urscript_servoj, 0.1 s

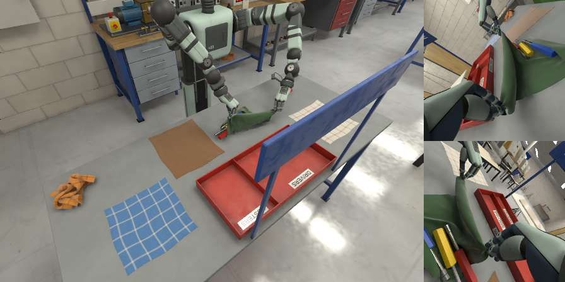R joints 137 29 19 124 14 17 -36, 480 -175 123, 0 -1 -100, 93 36 0, 0, tips 11 39 104, 18 44 106, 2 38 104, -11 39 102. L joints 111 28 37 94 3 -11 -79, 541 81 78, 4 -7 -100, -45 89 -9, 0, tips 13 -36 105, 16 -46 106, 2 -38 106, -10 -39 103. Torso joints 783. Base. Camera 1077 -709 770, -57 40 -72, 59 81 -1
servoj([2.3838, 0.5037, 0.3320, 2.1650, 0.2385, 0.3043, -0.6336]) # right
rq_move(255) # right
set_thumb([0.011, 0.039, 0.104]) # right
set_index([0.018, 0.044, 0.106]) # right
set_middle([0.002, 0.038, 0.104]) # right
set_ring([-0.011, 0.039, 0.102]) # right
servoj([1.9337, 0.4846, 0.6390, 1.6366, 0.0486, -0.1951, -1.3871]) # left
rq_move(255) # left
set_thumb([0.013, -0.036, 0.105]) # left
set_index([0.016, -0.046, 0.106]) # left
set_middle([0.002, -0.038, 0.106]) # left
set_ring([-0.010, -0.039, 0.103]) # left
set_torso([0.783])
set_base([0.000, 0.000, 0.0000])

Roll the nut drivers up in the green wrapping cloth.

servoj([2.3869, 0.4940, 0.3346, 2.2090, 0.2525, 0.3499, -0.5940]) # right
set_thumb([0.017, 0.065, 0.089]) # right
set_index([0.016, 0.023, 0.096]) # right
set_middle([0.005, 0.032, 0.101]) # right
servoj([1.9370, 0.4896, 0.6359, 1.6538, 0.0476, -0.1828, -1.3884]) # left
rq_move(253) # left
set_thumb([0.016, -0.064, 0.090]) # left
set_index([0.017, -0.028, 0.098]) # left
set_middle([0.005, -0.030, 0.101]) # left
